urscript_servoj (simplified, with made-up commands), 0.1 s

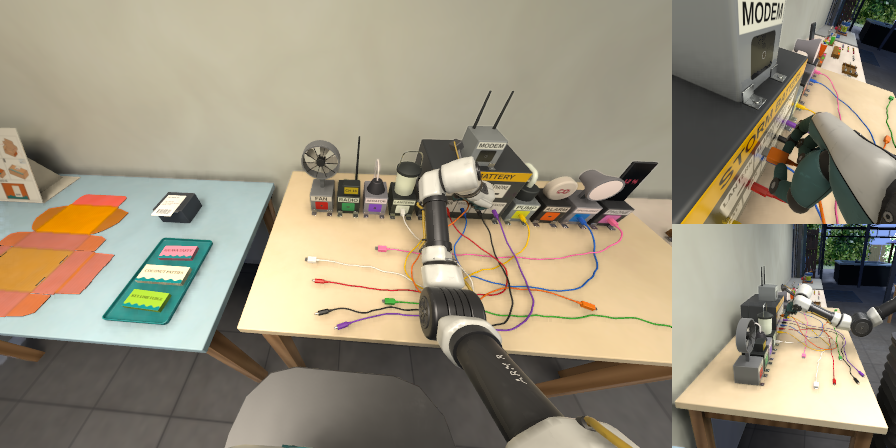R joints 46 2 69 -36 -84 87, 656 -355 111, 43 -1 -90, 8 -100 5, 6, tips 19 32 107, 19 61 108, 7 45 62, -10 43 56, -22 42 50. Torso joints 333. Base. Camera 96 3 582, 67 6 -74, 8 -100 -1
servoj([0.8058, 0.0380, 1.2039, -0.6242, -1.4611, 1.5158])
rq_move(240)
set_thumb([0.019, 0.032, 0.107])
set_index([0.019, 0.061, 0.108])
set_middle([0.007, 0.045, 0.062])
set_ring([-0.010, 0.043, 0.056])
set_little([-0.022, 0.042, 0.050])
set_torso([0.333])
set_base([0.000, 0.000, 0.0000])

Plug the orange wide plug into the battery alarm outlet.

servoj([0.8151, 0.0373, 1.1853, -0.6259, -1.4534, 1.5222])
rq_move(255)
set_thumb([0.019, 0.042, 0.103])
set_index([0.020, 0.051, 0.103])
